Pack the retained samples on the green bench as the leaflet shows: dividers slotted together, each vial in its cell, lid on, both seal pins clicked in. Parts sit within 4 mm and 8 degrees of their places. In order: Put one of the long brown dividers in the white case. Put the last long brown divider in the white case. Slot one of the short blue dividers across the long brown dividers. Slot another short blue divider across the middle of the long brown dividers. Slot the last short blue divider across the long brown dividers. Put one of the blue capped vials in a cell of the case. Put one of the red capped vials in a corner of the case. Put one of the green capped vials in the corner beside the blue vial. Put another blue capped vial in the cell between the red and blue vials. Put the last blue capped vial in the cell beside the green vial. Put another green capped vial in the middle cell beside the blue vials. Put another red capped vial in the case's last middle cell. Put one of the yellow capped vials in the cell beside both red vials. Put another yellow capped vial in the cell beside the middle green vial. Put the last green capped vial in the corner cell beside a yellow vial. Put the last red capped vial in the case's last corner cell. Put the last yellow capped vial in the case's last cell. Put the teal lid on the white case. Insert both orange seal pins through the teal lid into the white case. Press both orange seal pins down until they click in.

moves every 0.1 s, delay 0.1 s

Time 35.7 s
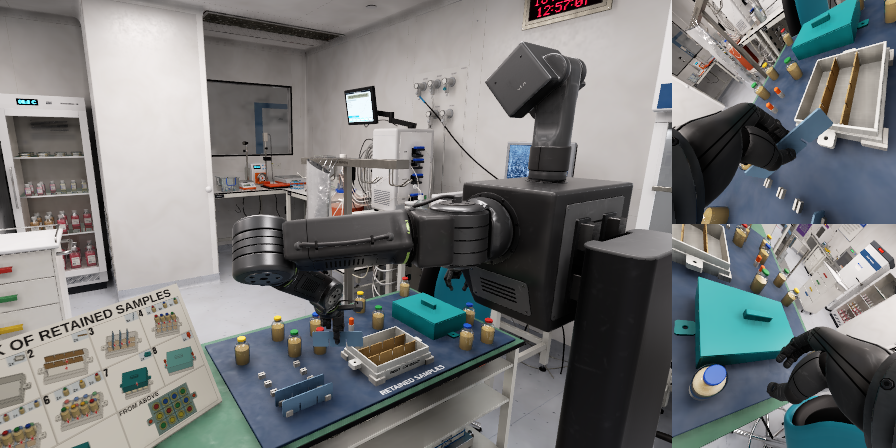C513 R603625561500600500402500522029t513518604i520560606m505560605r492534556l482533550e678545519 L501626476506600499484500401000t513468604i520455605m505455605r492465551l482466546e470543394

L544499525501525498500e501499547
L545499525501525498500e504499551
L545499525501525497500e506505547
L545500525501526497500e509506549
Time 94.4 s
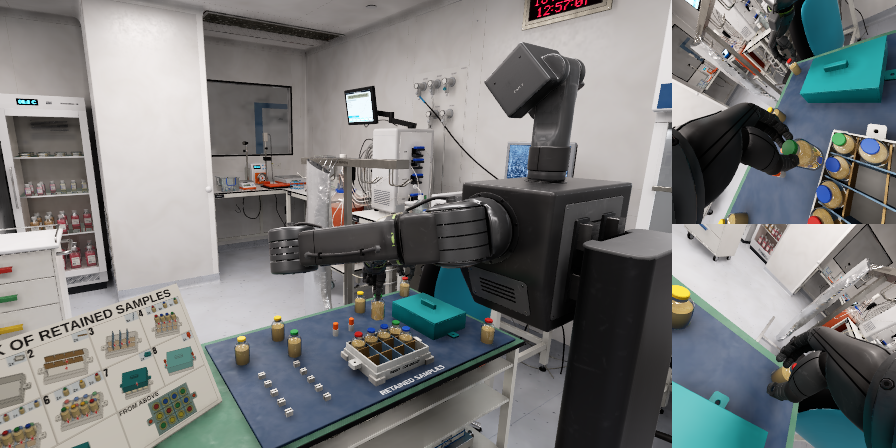C513 R563622585496600507452492587030t512518605i520560605m506560606r492533556l482532550e641555530 L530610507499600501490501401018t513476605i520445605m505446606r492466552l482466547e477553429

R508508553503517501500 L528519462499510499500
R506509538502512501500 L518524476499507499500
R504508522502508501500 L509521488
Lt499496499
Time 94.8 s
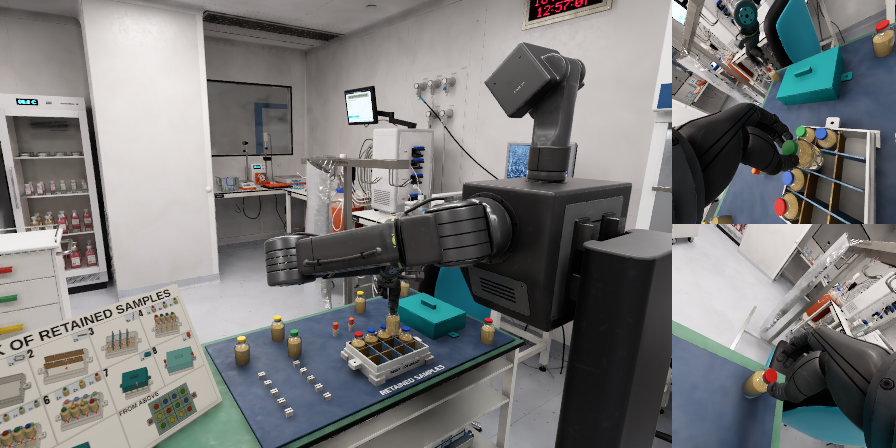C513 R566624602497600509468491594030t512518605i520560605m506560606r492533556l482532550e631558529 L538616496500600501480500402018t513476605i520445605m505446606r492466552l482466547e476557424

hold
hold
hold
R500499498
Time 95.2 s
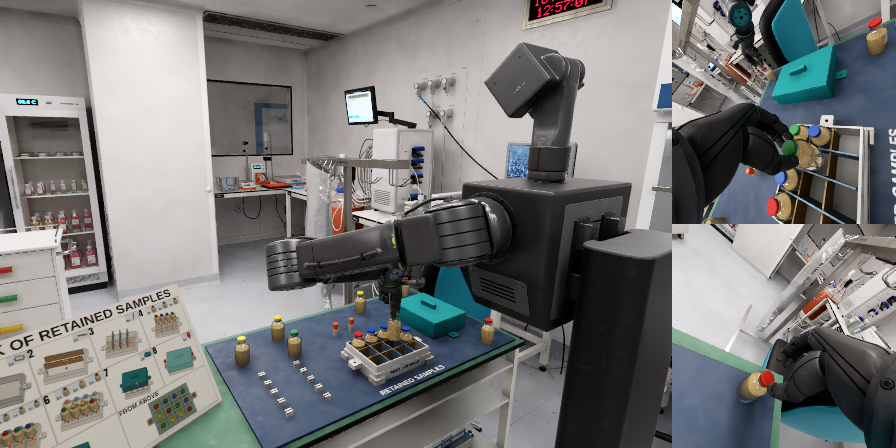C513 R566625604497599510470489595030t512518605i520560605m506560606r492533556l482532550e628559529 L539618495500600500479500402018t512476605i520445605m505446606r492466552l482466547e477559424

R500500498 L500500499
R500506499 L500503499
R500512499 L500506499
R500515499 L500510498
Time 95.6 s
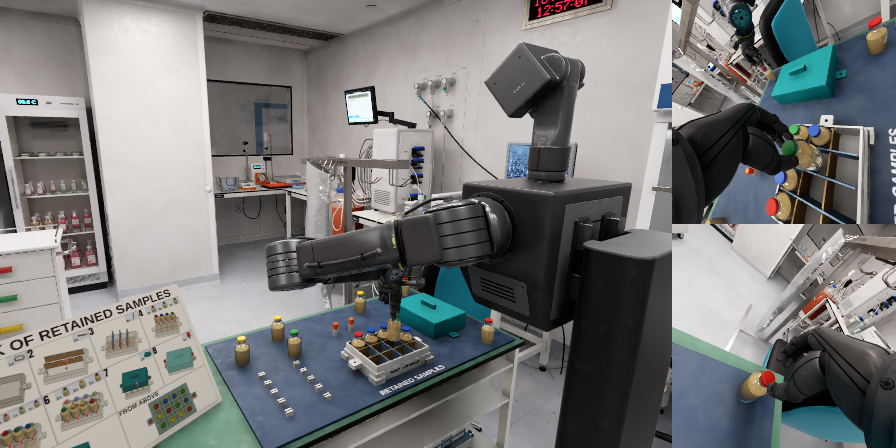C513 R566626604497599510470489595030t512518605i520560605m506560606r492533556l482532550e628559529 L539618495500600500479500402018t512476605i520445605m505446606r492466552l482466547e477559424

R499515499 L500513498
R500512499 L500514499
R500509499 L501513499e502503503
L501509499e502502503
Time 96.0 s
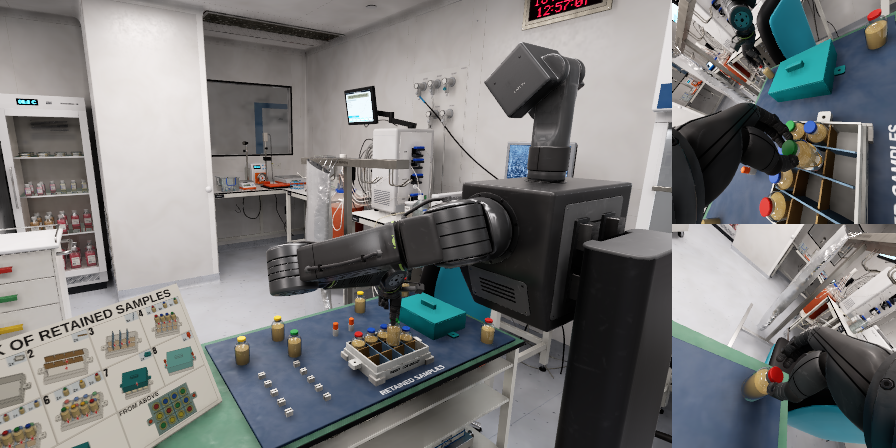C513 R566631604497599510470490595030t512518605i520560605m506560606r492533556l482532550e624562527 L539622495500600500479500402018t512476605i520445605m505446606r492466552l482466547e477562423

hold
R501500498500500499500
hold
hold
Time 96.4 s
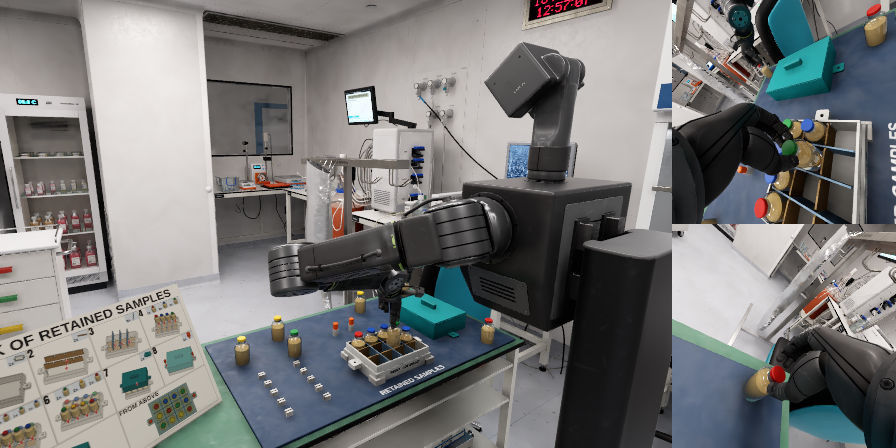C513 R566632604497599510470490595030t512518605i520560605m506560606r492533556l482532550e623563527 L539624495500600500479500402018t512476605i520445605m505446606r492466552l482466547e478562424

L500499499
Rt500504500i500497500m500496500 L500500499
R501500498t500506500i500495500m500494500 L501508499
R501501498t500506500 L501516499
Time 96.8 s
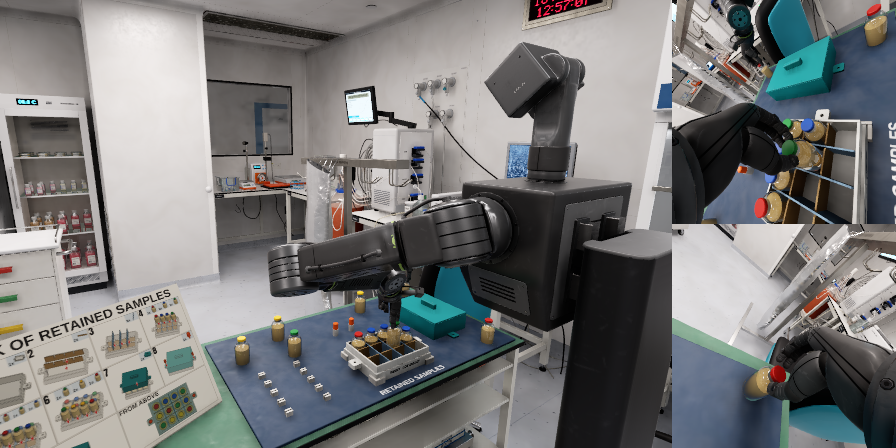C513 R566632604498599510470490595027t512520605i520559605m506559606r492533556l482532550e623563527 L539624495500600500479500402018t512476605i520445605m505446606r492466552l482466547e478562424

Rt500506500i500495500m500494500 L502521499
Rt500500499i500495500m500494500 L502520498t500497499i500501500
Ri500495500m500499499 L501515499t500499500m500501500
Rt500500499i500495500 L501509499t500501500i500499500m500499500
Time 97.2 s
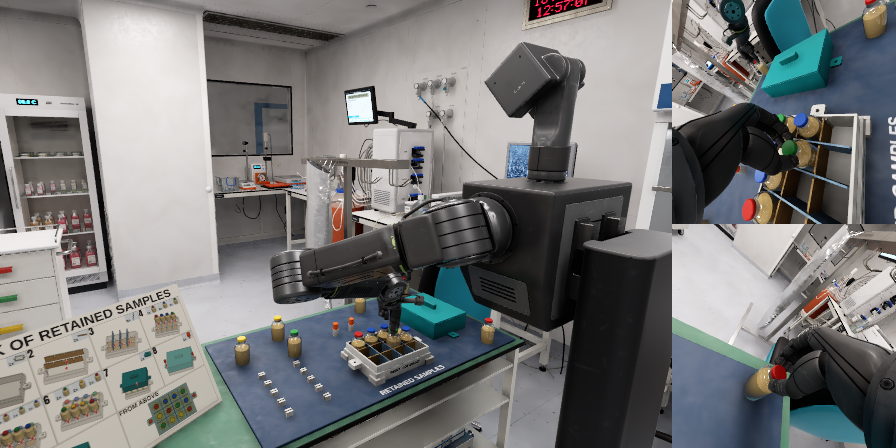C513 R566632604497599510470490595019t512522605i520553605m506553606r492533556l482532550e622563527 L539630495500600500479500402018t512476605i520445605m505446606r492466552l482466547e479565423

R501500498t500503500i499499500m500497499 Lt500501500i500498500m500498500
R501498498t500506499m500495499r500500499l500500499 L500499499t500502500i500497500m500498500
R501487497500497500500r500500498l501501498 L497490499500499501500t500502500i500497500m500497500
R500473495500495500500i500499499m499496499e516484508 L492480501500497501500t500505500i500495500m500494500r500500501
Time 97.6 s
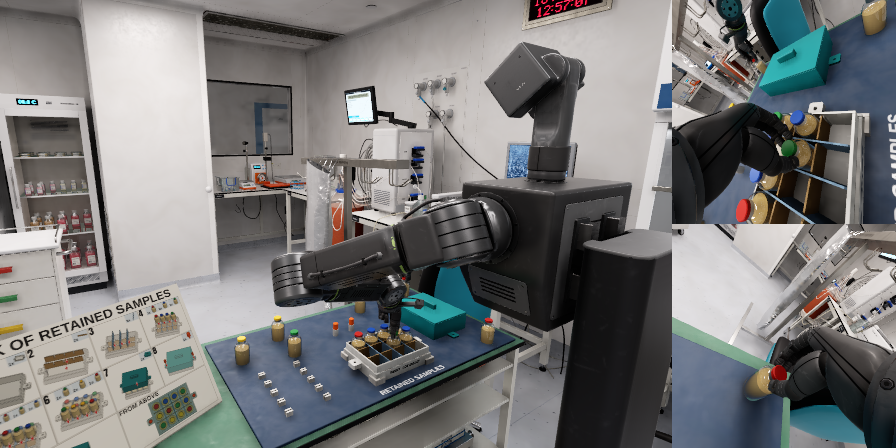C513 R566633604498599510470490595018t512522605i520553606m506553606r492533555l482533549e622563527 L539632495500600500479500402022t512478605i520443605m505444606r492466552l482466547e480567423

R497456486500490500500i500498499r500500498e529474513 L475473505500494500500t501504500i500497500r500500502l500500501
R495446475500487501500l500500499e537469514 L458473509500492500500i500499500m500497499l500501502
R491447459500485501500e540470511 L441478512500490500500t501500499r500500502l500501502
R488454446500484500500m500497499r499501499 L432485514500488500500l500501502
